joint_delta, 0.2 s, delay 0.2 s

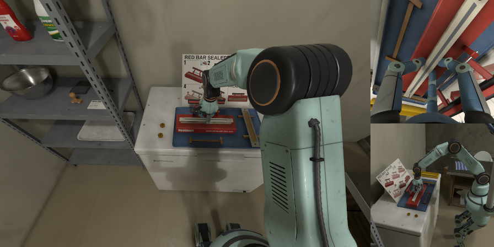R joints -11 33 89 -4 47 13, 539 99 82, 5 -1 -100, 100 0 5, 26, tips 0 -23 146, 17 11 148, -17 10 148. Torso joints 272. Base. Head 0 52. Camera 48 210 665, 62 0 -79, 0 -100 0

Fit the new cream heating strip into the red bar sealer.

R500507503500489500485t500507498i498497499m504494498 B500500500
